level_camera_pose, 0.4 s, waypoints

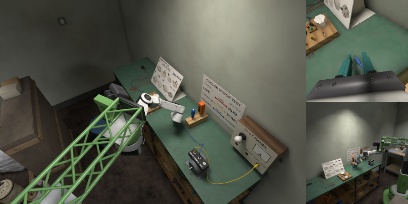R 75 1274 1058, -1 67 74, 100 0 2, 32. Base. Camera 1336, -7 72 69, 99 10 0
R519818514499567574600500502032 B500500500

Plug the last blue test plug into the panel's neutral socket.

R518824516499567574600500502032
